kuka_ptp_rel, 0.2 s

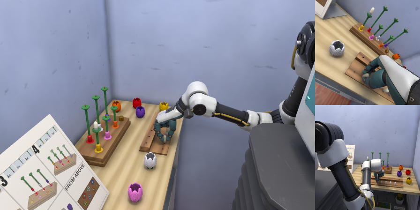R joints -8 20 119 14 -72 10, 401 -304 40, 0 0 -100, 100 0 0, 7, tips 15 36 125, 24 56 126, 6 59 125, -10 40 62, -21 40 56. Torso joints 418. Base. Camera 292 452 597, 16 -86 -48, -98 -20 3

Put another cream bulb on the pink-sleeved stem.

PTP_REL {A1 1.38, A2 0.37, A3 1.25, A4 0.44, A5 -2.53, A6 0.43}
GRIP(0.0)
